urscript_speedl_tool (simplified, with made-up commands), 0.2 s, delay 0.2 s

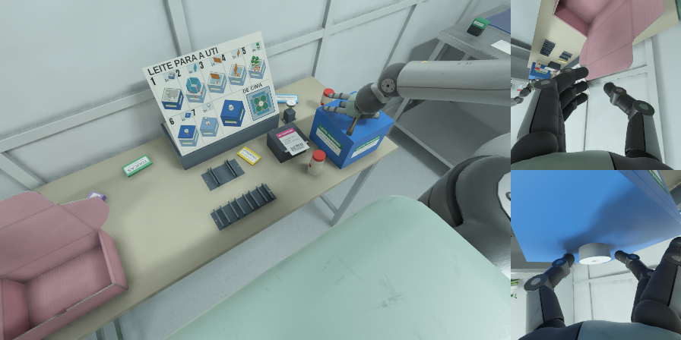R 349 603 663, 22 75 62, -92 -6 39, 62, tips 0 -43 145, 23 102 130, 0 37 147, -23 100 131. L -590 373 40, 24 70 67, -94 0 34, 24, tips 0 21 145, 23 -20 147, 0 -20 147, -23 -20 147. Base. Camera 786, 0 82 57, 100 0 0

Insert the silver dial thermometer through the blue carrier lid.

right: speedl(in_tool([-0.041, 0.031, -0.158, -0.07, 0.02, -0.55]), a=5)
right: rq_move(135)
right: set_thumb([0.000, 0.000, 0.000])
right: set_index([0.000, 0.000, 0.000])
right: set_middle([0.000, -0.013, 0.000])
right: set_ring([0.000, 0.000, 0.000])
left: speedl(in_tool([0.001, -0.002, -0.002, 0.00, 0.00, 0.00]), a=5)
left: rq_move(208)
left: set_thumb([0.000, 0.000, 0.000])
left: set_index([0.000, 0.000, 0.000])
left: set_middle([0.000, 0.000, 0.000])
left: set_ring([0.000, 0.000, 0.000])
set_base([0.000, 0.000, 0.00])
